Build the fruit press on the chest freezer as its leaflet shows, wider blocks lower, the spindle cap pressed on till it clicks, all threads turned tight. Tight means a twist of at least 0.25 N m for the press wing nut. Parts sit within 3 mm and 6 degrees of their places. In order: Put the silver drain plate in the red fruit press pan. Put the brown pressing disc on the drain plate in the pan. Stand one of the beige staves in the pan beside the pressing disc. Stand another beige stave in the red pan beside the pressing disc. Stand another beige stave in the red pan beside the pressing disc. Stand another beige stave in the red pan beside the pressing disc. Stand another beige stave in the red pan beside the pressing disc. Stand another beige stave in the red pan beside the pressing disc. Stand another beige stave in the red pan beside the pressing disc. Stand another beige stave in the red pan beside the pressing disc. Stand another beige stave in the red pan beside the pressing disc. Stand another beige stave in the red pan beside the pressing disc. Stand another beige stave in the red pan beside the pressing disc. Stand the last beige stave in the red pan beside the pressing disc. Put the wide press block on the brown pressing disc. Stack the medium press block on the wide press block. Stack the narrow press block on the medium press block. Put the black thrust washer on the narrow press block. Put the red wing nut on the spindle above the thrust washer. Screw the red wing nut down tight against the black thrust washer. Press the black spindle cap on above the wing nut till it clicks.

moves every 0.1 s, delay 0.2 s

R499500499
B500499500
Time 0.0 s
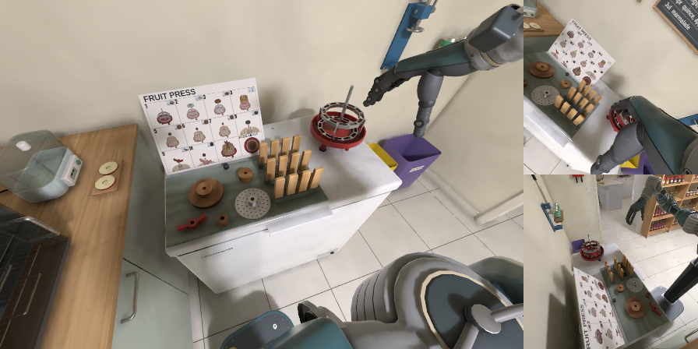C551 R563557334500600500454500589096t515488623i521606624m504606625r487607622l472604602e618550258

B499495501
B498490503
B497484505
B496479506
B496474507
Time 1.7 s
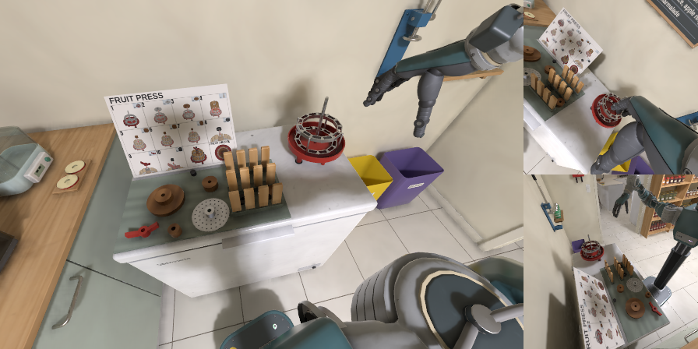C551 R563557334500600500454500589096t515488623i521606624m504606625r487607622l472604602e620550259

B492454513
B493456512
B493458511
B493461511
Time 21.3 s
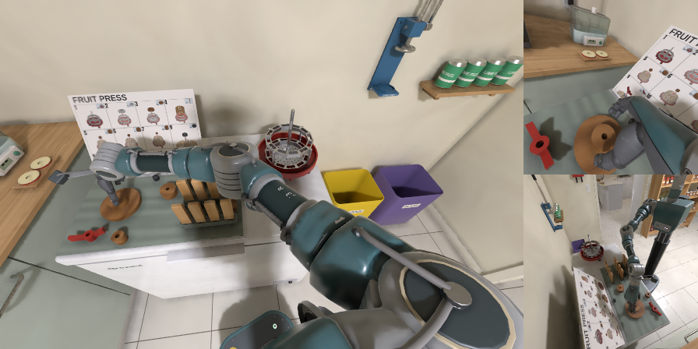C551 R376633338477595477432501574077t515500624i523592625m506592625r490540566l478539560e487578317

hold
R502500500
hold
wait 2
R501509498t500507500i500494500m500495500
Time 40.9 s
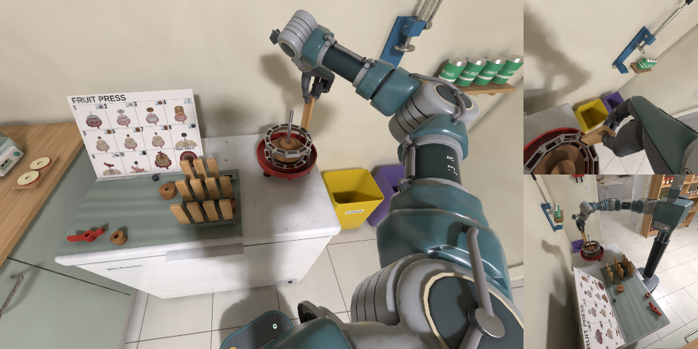C551 R538586400500600500580500560007t515534624i523556625m507556625r490540562l479538555e574553325

R499503499500501500500
R499505499
R499505499
R499507499
R499509498
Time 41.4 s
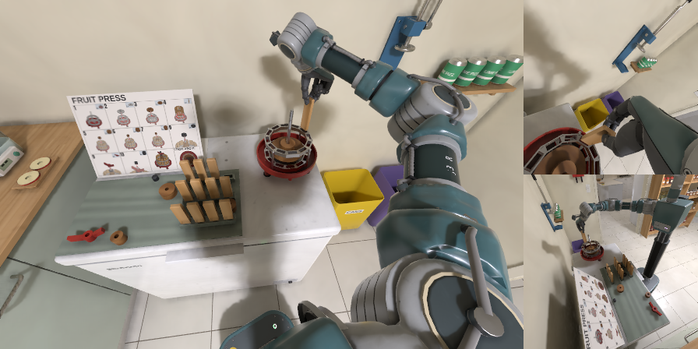C551 R538588401500600499580500559007t515534624i523556625m507556625r490540562l479538555e574554325

R500516498
R500522498
R500527498
R499529498
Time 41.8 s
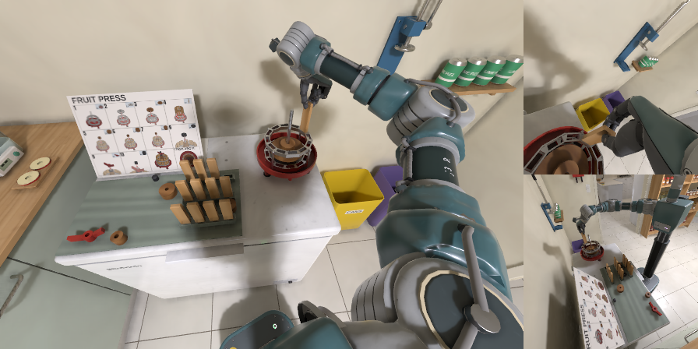C551 R538594401500600499580500559007t515534624i523556625m507556625r490540562l479538555e575557325

R499527499
R499522499e499506500
R499517498501500500500e500503500
R500513498
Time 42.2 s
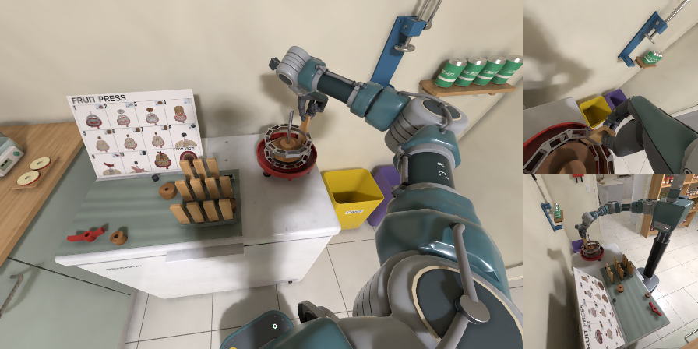C551 R537606401500600499581500559007t515534624i523556625m507556625r490540562l479538555e575561325

R500507498
hold
hold
hold
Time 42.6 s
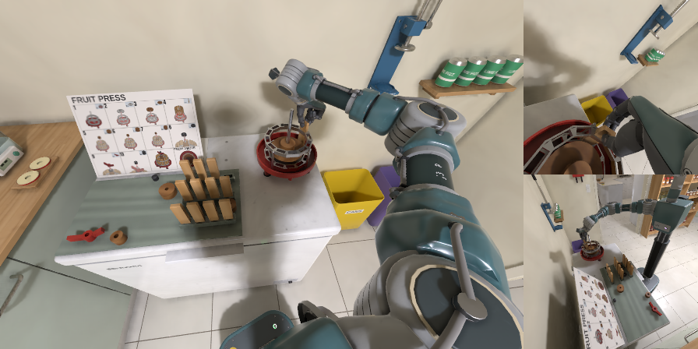C551 R537610401500600500581500559007t515534624i523556625m507556625r490540562l479538555e575561324

Rt501509498i499496499m499496498
R500500499t500501500i500499500m500499500
Rt500499500i500501500m500501500
Rt500499500i500502500m500502500
Rt500498499i500503499m500502499
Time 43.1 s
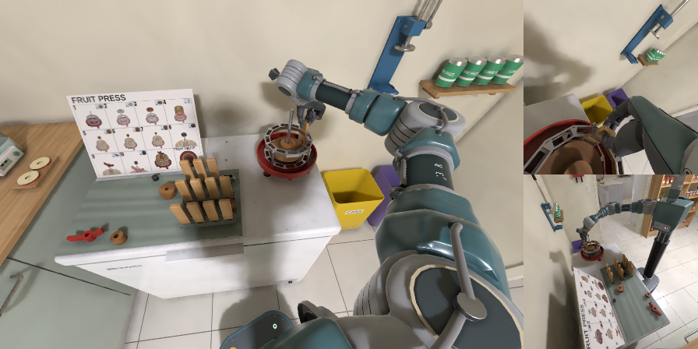C551 R538611401500600500581500559009t515532625i523557626m507556626r490540562l479538555e575561324

R499497498t500498500i500503500m500503500
R499487498t500492500i500510500m500510500r500500502l500500501
R499476497t500493500m500510500l500500503
R498469490t500496500m499507500r500500502
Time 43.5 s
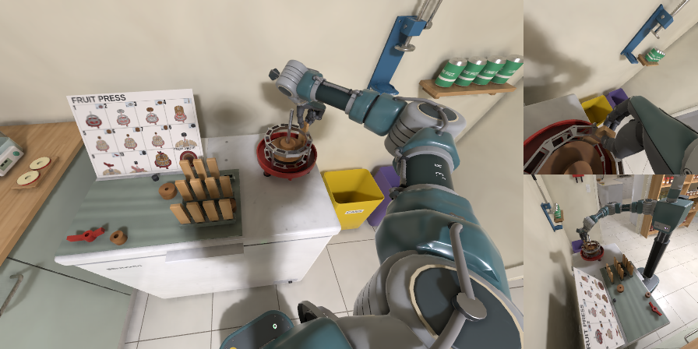C551 R537610401500600500581500559014t515530624i523560625m507559625r490540562l479538555e575561324

R495468480500498500500r500500502l500501503
R489473463500493500500r500500502l500500501
R482479449500487500500l500500501
R475486443500482500500l500500501e521494486
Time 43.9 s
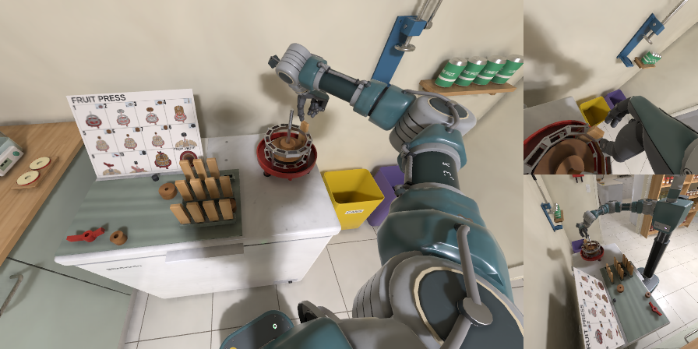C551 R536597395500600500579500561028t515525624i523568626m506568625r490540565l479539559e580557322

R468492443499479500500
R461497446499477500500
R456500450499475500500
R451504455499474500500
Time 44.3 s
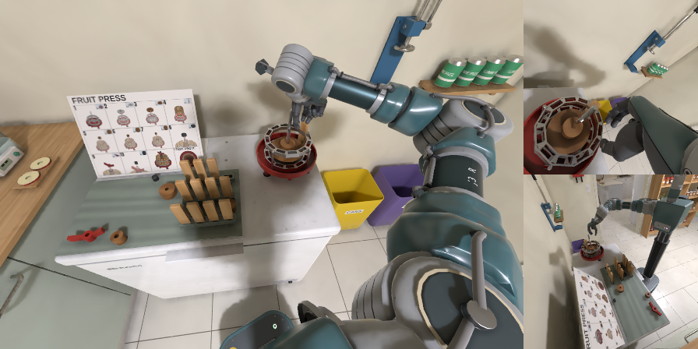C551 R525592372500600501559499580028t515525624i523568626m506568625r490540566l479539560e585556318

R447506460498474501500e485501511
R443510466498474501500e477502515
R441512471499475500500e470505518
R440517478500478500500e464510519
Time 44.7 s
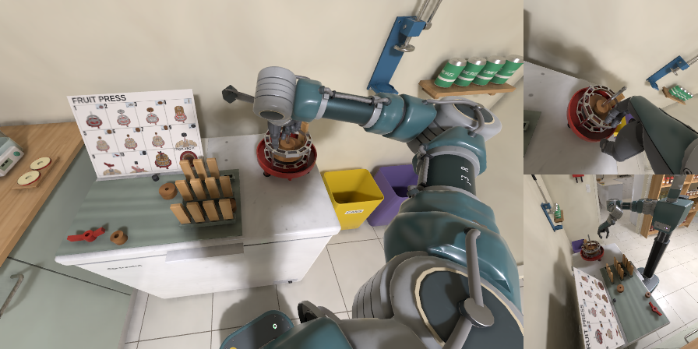C551 R504594354500600501526499597028t515525624i523568626m506568625r490540566l479539560e578557323

R440521484500481500500e459512518
R446527490499486501500e461514514
R455531495500491501500e468514510
R472530498500495501500
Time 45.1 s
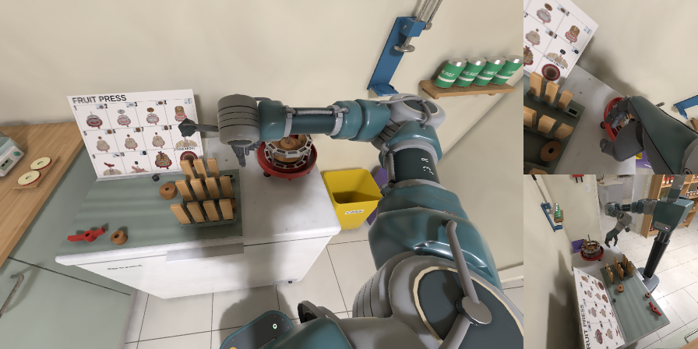C551 R479602346500600500495500600028t515525624i523568626m506568625r490540566l479539560e561562331

R487524499
R497513499
R500504499
hold
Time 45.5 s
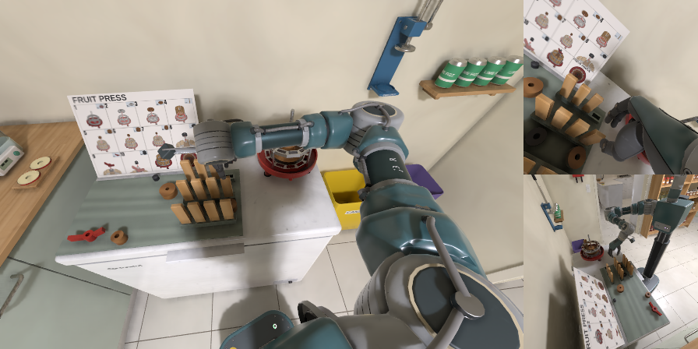C551 R469614345500600499488501599028t515525624i523568626m506568625r490540566l479539560e555566332

R500500499
hold
hold
R500507498t500505500i500495500m500495500
R500514498
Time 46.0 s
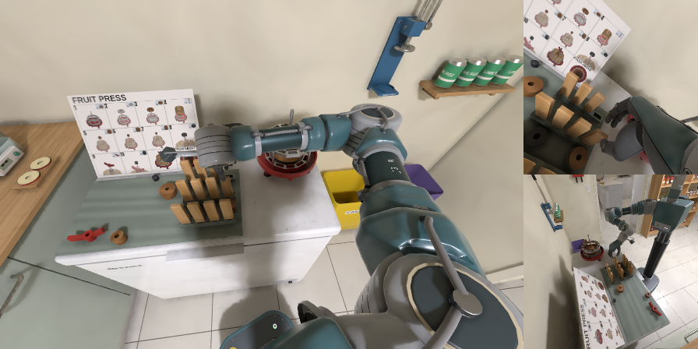C551 R469614345499600499489500599028t515525624i523568626m506568625r490540566l479539560e555567332

R500517498t500505500i500494500m500495500
R500515498t500504500i500494500m500495500
R500509498t500504500i500494500m500495500
Rt500504500i500494500m500495500
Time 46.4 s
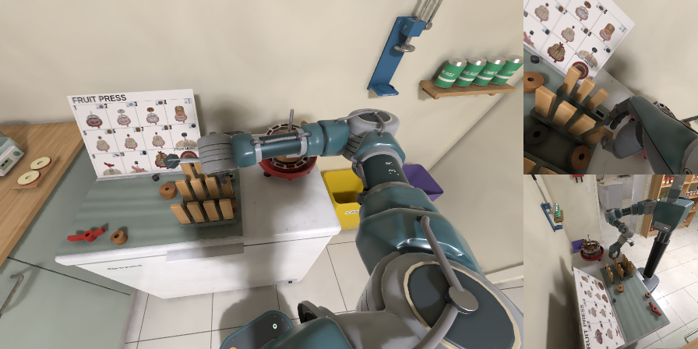C551 R469620345499600499489500599016t515531624i523562626m506562626r490540566l479539560e555570332

R499499499t500504500i500494500m500494500
Rt499500500i500499500m500494500
Rt500502499i500498499m500499499
Rt501510497i499496498m500498498r500500499l500500499
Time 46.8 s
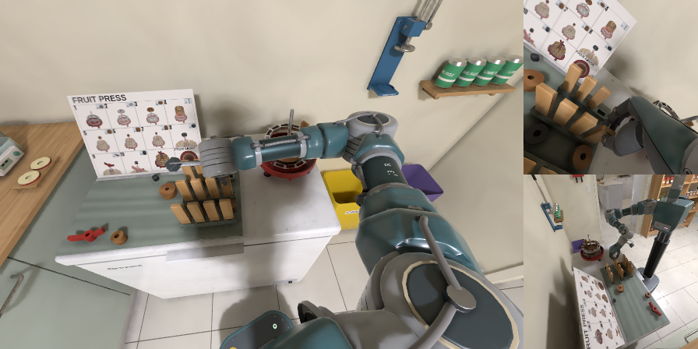C551 R469621345499600499489500599009t515532625i524556626m506556626r490540566l479539560e555570332

Rt502517495i499493498m500496497r500500497l501500497
Rt502519494i498491497m499492496
Rl501500497
Rr500500499
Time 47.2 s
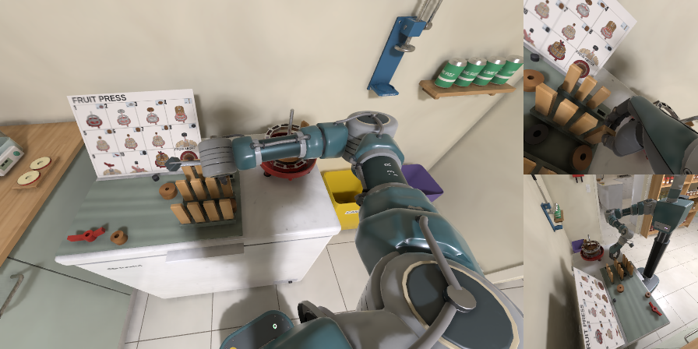C551 R469621345499600499489500599007t515534624i524556626m507557625r490540563l479539557e555570332

Rl501499498
hold
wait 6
R500485498
R500470498
